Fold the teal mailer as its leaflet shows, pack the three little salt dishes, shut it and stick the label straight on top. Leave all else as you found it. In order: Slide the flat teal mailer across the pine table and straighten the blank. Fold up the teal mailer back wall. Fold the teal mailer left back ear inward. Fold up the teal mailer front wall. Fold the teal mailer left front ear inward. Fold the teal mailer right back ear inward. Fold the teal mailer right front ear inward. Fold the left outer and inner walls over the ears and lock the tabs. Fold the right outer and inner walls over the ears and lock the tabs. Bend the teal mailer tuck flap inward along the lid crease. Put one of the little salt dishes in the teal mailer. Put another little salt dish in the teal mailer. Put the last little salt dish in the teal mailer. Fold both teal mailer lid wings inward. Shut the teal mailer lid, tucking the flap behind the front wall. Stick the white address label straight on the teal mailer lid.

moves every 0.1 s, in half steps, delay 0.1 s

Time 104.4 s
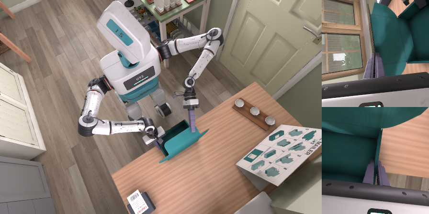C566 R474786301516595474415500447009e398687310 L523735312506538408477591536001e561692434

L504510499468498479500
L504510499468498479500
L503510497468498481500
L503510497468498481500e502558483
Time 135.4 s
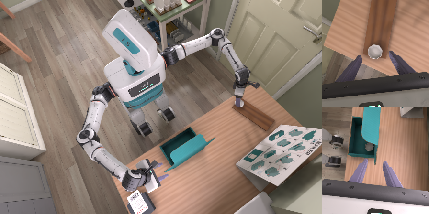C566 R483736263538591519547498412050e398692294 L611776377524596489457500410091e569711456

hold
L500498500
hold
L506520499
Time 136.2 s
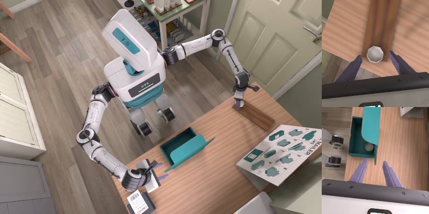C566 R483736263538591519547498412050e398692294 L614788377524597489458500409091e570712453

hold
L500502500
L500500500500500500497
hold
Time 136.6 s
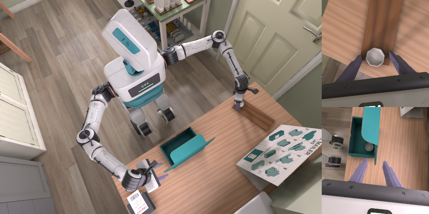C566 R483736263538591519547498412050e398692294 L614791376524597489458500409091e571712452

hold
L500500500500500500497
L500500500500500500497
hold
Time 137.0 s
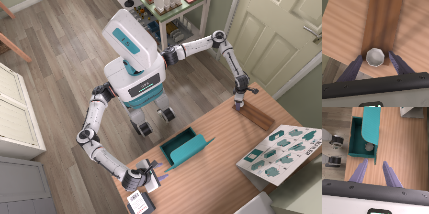C566 R483736263538591519547498412050e398692294 L615791376524597489458500409085e571712452

L500500500500500500497
hold
L500500500500500500497
hold
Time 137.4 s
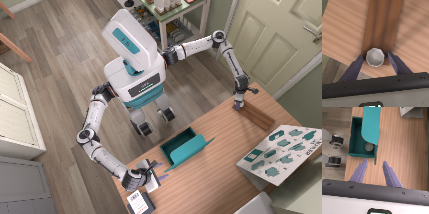C566 R483736263538591519547498412050e398692294 L615791376524597489458500409079e571712452

L500500500500500500497
hold
L500500500500500500497
hold
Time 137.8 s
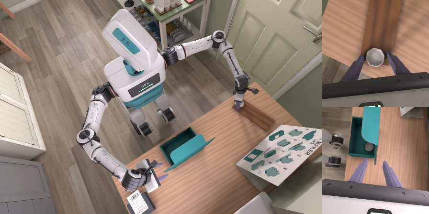C566 R483736263538591519547498412050e398692294 L615791376524597489458500409073e571712452

L500500500500500500497
hold
L500500500500500500497
hold
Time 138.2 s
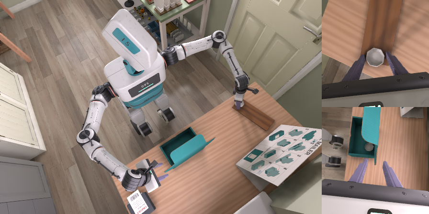C566 R483736263538591519547498412050e398692294 L615791376524597489458500409067e571712452

L500500500500500500497
hold
L500500500500500500497
hold
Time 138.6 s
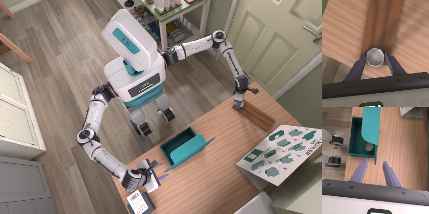C566 R483736263538591519547498412050e398692294 L615791376524597489458500409061e571712452

L500500500500500500497
hold
L500500500500500500497
L500500500500500500497
L500500500500500500497
L500500500500500500497
L500500500500500500497
L499492502500500500497
L494454508500500500497
L486416510500502500497
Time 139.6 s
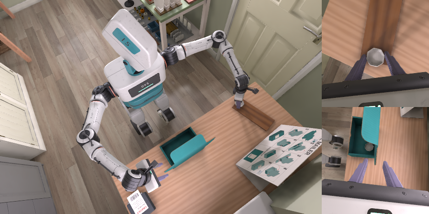C566 R483736263538591519547498412050e398692294 L614787377524597489458500409061e570712453

L463414493500506500497
L439434472500508500497
L426460451500510500497
L419480440500512500497
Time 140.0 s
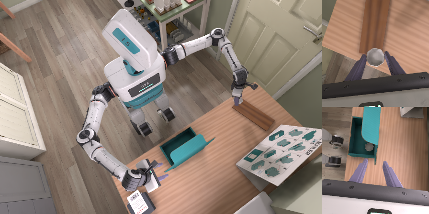C566 R483736263538591519547498412050e398692294 L602772371524596487453500412061e570709453

L414490437502514501497
L414490435500516502497
L414490435500514502497e505472445
L414488435498514500500e501468440
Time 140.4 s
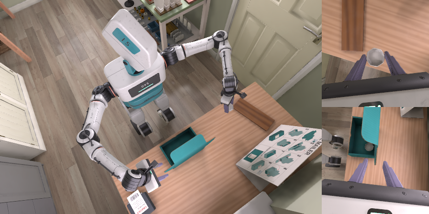C566 R483736263538591519547498412050e398692294 L583770357522597486444501417061e572704442

L414488435498514500497e498470436
L414490437500514502500e496470433
L414490437500514502500
L414488435498514500500
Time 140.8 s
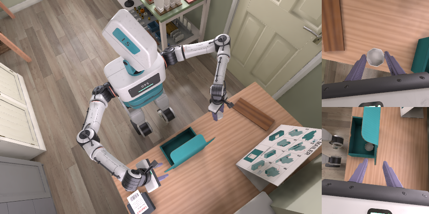C566 R483736263538591519547498412050e399692294 L565767343520597484436501424061e571697426

L414490437498514500500
L413490439500514500500e477476423
L410494444500514500500e473478424
L406494447498514500500e469482427
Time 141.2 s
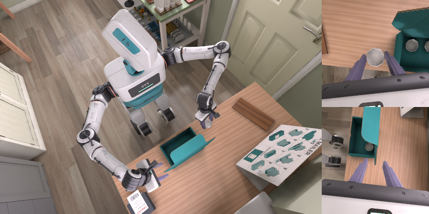C566 R483736263538591519547498412050e399692294 L545765329519596482428501431061e566692408

L403498452499514502500e466486430
L402500456500516502500e460488430
L403500458500516500500e456490431
L402500456498514500500e452492432
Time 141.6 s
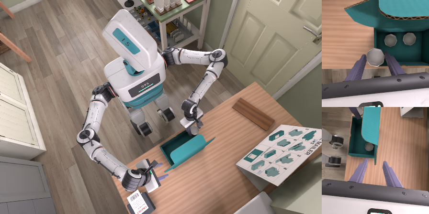C566 R483736263538591519547498412050e399692294 L524765319516597480420501439061e557689392

L404508456498514500500e450498434
L413522456500512502500e449508435
L441552461500510502500
L471584466498506500500
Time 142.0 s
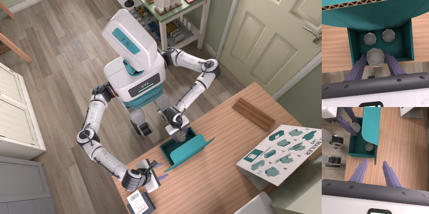C566 R482736263538591519547498412050e398692294 L506771310514597479415501447061e546691378

L497600472
L509598479e494552477
L510572489e497534486
L505542497498500500514
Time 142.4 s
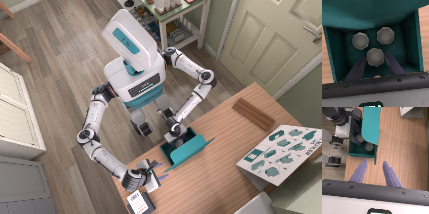C566 R483736263538591519547498412050e398692294 L506791305514597478415500447061e545702372

L500518500
hold
hold
hold
hold
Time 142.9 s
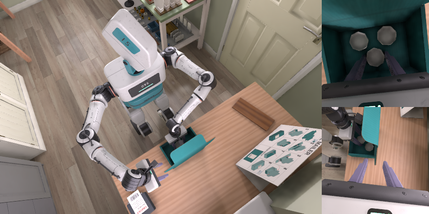C566 R483736263538591519547498412050e398692294 L506792305514596477415500447061e545703372

hold
hold
hold
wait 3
L502500501
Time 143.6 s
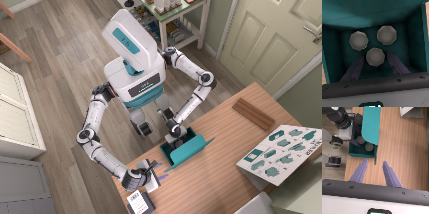C566 R483736263538591519547498412050e398692294 L506793305514596478415500447075e545703372

hold
hold
hold
L497458505
L494416510
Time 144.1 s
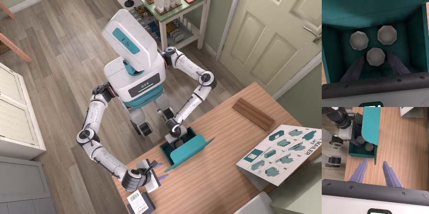C566 R483736263538591519547498412050e398692294 L506792305514597478415500447075e545701373

L495398514500504500500e506446525
L502402516500508500500e510448531
L519414518500518500500e525462541
L534430520498528500500e540478554
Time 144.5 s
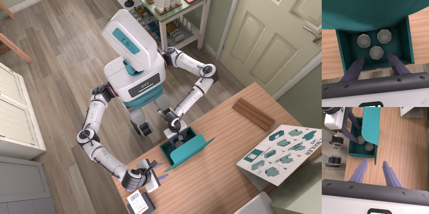C566 R483736263538590519547498412050e398692294 L506770308513596476412500452075e549691380

L542448520496534501500e546490559
L544460520496536501500
L544466518496536501500
L546468517496534501497
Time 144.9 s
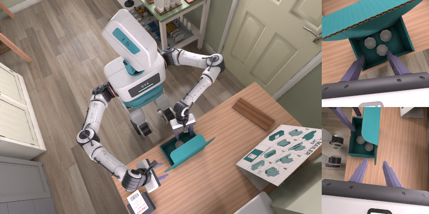C566 R483736263538590519547498412050e398692294 L515759313505596471403498476075e559691394

L546468517496534499500
L546468517496536499497
L546468517498536500497
L546468517496534501500
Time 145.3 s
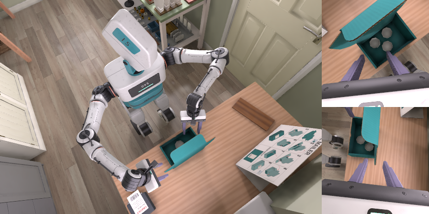C566 R483736263538590519547498412050e398692294 L525752317496594467400497503069e565694405

L544466518496534499497
L544466520496536499500e514508538
L545468515496536501497e510506532
L544470512496536501500
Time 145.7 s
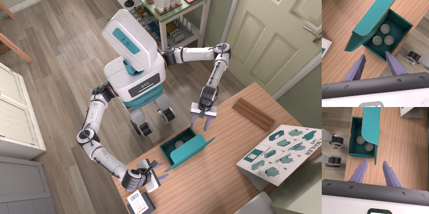C566 R483736263538590519547498412050e398692294 L535744321487593466404497529063e569696414

L542472502496536499497
L540478494496534499500
L537484482496534499497
L534488471496536499500
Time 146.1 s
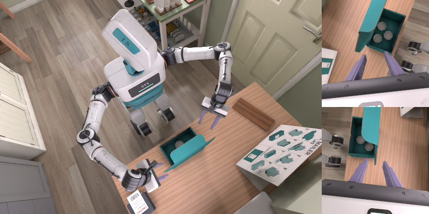C566 R483736263538591519547498412050e398692294 L544739321478592468416498554057e569698413

L531490459496536499497
L530494453496534499500
L531496449496534499496
L529496451496532499500
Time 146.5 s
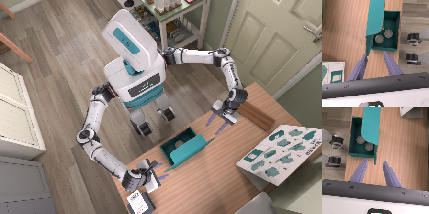C566 R483736263538591519547498412050e398692294 L551737312469591473433500575050e565699399

L517498471496520499500
L506500490
hold
hold
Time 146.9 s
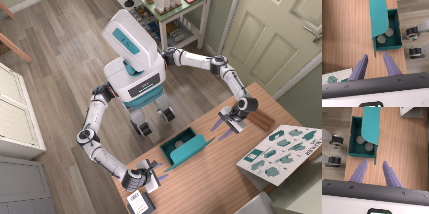C566 R483736263538591519547498412050e398692294 L554736307466591475443501582050e562699394

R512528505 L490526494500496500500e506504509
R523554511 L479554489500492500500
R528566514 L476566487500490502500
R526560512502502500500 L478560487500490502500
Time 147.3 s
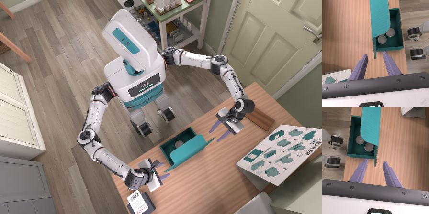C566 R486744264538591519547498412050e399696293 L551744306467591474440502580050e564702395

R515536509 L486536493
R503510503500500500500 L496512499500498500500
R500498500
R500498500500500500460 L500498500500500500460
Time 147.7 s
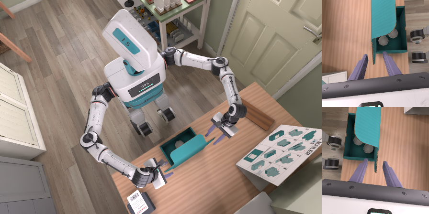C566 R488750266538590519547499412050e399698292 L549750304468591473437501578050e564705396

R500500500500500500460 L500500500500500500460
R500500500500500500460 L500500500500500500460
R500500500500500500460 L500500500
R500500500500500500476 L500500500500500500460
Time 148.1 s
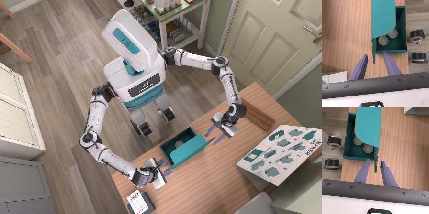C566 R489750266538590519547499412013e400698292 L549750304468591472437501578037e564705396

L500500500500500500473
hold
hold
hold
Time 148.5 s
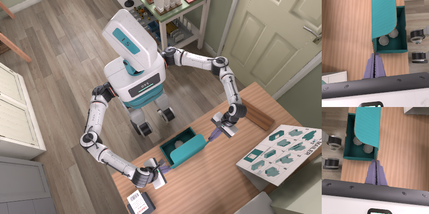C566 R489750266538590519547499412001e399698292 L549750304467590473437501578001e564705396

hold
R500500500500502500500 L500500500500498500500
R500500506500516498500 L497500503500484498500
R497502511498530499500e456480505 L492500508498470499500
R496502516497536497500e452480506 L488502511496466499500
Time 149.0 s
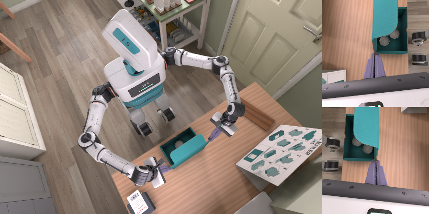C566 R488750267541590514536498407001e394696293 L548750305471590468429502570001e566705400

R496502516500536498500e458484506 L488502509496466499500e514488540
R498502515500536498500 L487502507496464499500
R498504515500536498500 L487502507496464501500
R498504515500536498500 L487502507496466501500
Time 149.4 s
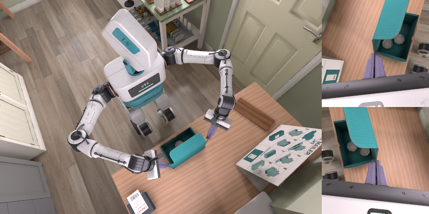C566 R487750270545589499509495401001e386693294 L546751307482589458413505548001e569702409

R498504515499536496500 L487504505496466499500
R500504515499536496500 L487504505494466500500
R501504514499536496500e493474512 L487504505494466500500
R503506514499534496500e499472513 L488504503494466500500e498484509
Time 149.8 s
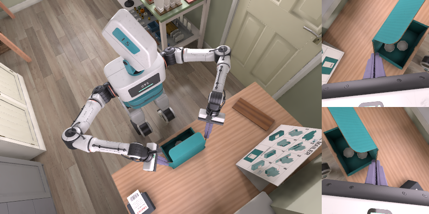C566 R487751273547587484481493402001e381688297 L543751309495587451403507523001e570701413

R503506514499534494500e503474512 L488504503494466500500e497482503
R501506514499536494500e509474510 L486504503492466502500e495486497
R503506512499536494500e515474511 L488504501492466502500
R504506509499534494500 L489504499492466502500
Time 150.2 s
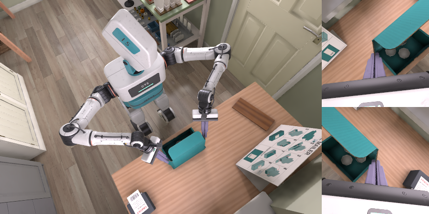C566 R487751276545584470455492411001e383682299 L540752310508584446400507496001e569698413

R506508509500534492500 L489504499490466502500
R506508509500536490500 L489506497490466500500
R506508509500536490500 L489506497490466500500
R506508509500534490500 L489506497488468503500
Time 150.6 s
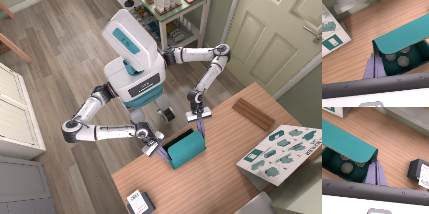C566 R488752278542579456433494426001e389678301 L538753309522579443405505470001e567696408

R508508508498532490500e541484508 L491506496488468501500
R510512506497532486500 L493510496485468500500
R509514504494532483500 L494512493481470499500e485498465
R509516502492530484500 L494514493479474497500
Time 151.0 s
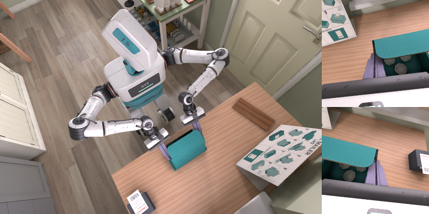C566 R490754280537572442416499445001e398675303 L536754308536572441415500448001e564696401

R508518500492526484500 L496514493478476495500
R506522499485518481500 L499520494475484492500
R504528499477508481500 L501524496472492486500
R503532497475504482500 L503528495471496483500
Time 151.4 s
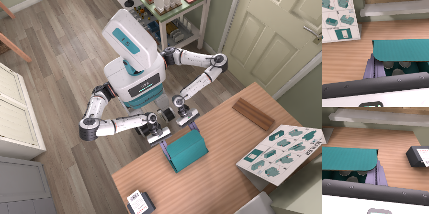C566 R492757280539556427410506456001e408679302 L535758307548557433421494439001e562700394

R502534493475504482500 L504528493471496483500e490536468
R506534490473502484500e540570478 L506528490471498483500e489538466
R507534488474498486500e531586474 L509528487475500482500e489542472
R504536484472494488500e518592475 L511528487476504477500e487542474
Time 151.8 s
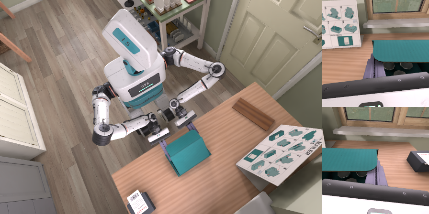C566 R493764278545532417411509455001e418694298 L536765305554533423420491440001e560710388

R503534487473492492512e510586481 L510526489480508476500
R500522492485496498500e499554488 L505516495490504486500
hold
hold
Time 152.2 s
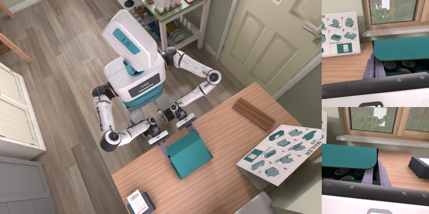C566 R493768277549518415413506451013e420706295 L538768304554519418417494444001e559715385

L500498500500500500500
hold
hold
R476492529505500503500e475514490
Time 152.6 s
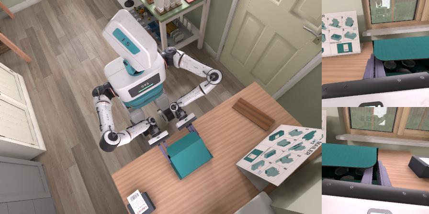C566 R493768276549519415413506451013e419705295 L538768304554520418418494444001e559714385

R453486553512500507500e462502487
R451486533519500512500 L500500500
R460488504525500516500
R465488490528496522500
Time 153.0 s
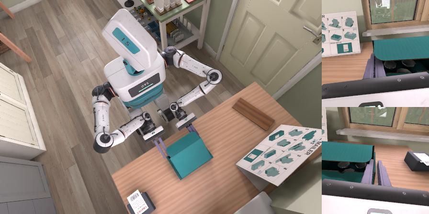C566 R484765283547535419413505452013e407702292 L538768304554520418418494444001e559714385

R469482493528492522500
R480470503519484520500
R490462511511474520500e419448522
R498458515506468517500e427454529
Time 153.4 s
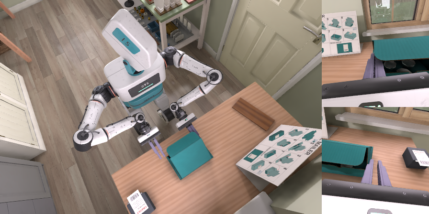C566 R479759283549554432419499441013e388690295 L538768304554520418418495444001e559714385

R502456516502468516500
R508458515500468516500
R514464515502468516500
R524472515502466516500
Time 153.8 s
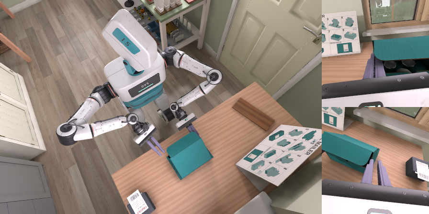C566 R481750287557562446437491423013e375683300 L538768304554520418418495444001e559714385

R534480512500466516500
R540488511500468516500e513474511
R544492512501466514540e523474511
R548492511501466514540e530480505
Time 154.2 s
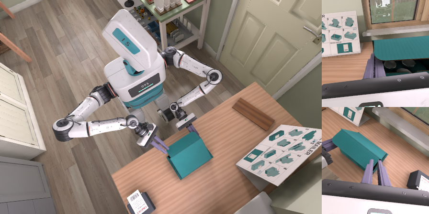C566 R489747290561569461460485410013e377678303 L538768304554520419418495444001e559714385

R548490509500468516540
R546494511500466516540
R547496513500466515540
R545502514501466514526
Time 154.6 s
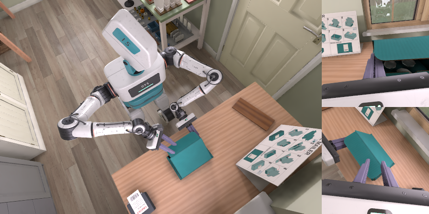C566 R500745292560576477485482403053e386676302 L538768304554520418418495444001e559714385

R543508516502466516500
R541512516500466516500
R544512518500466515500
R544512518500468515500
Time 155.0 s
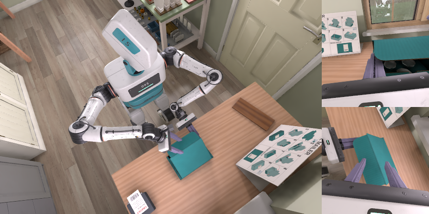C566 R509747296554584493513483402063e398681299 L538768304554520418418495444001e559714385

R544514518500468515500
R544514518500466515500e570522501
R541514516500466515500e574522506
R543512516500468515500e577524512
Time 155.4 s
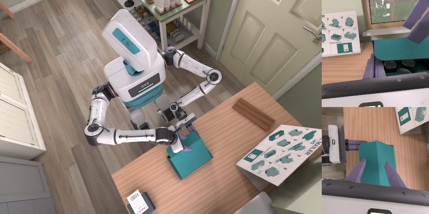C566 R519750300544590505539486409063e414687299 L538768304554520418418495444001e559714385

R541516516501470514500e578528515
R527526510500482508500e550522510
R510532500 L500500500498500500512
R500522494500500498500
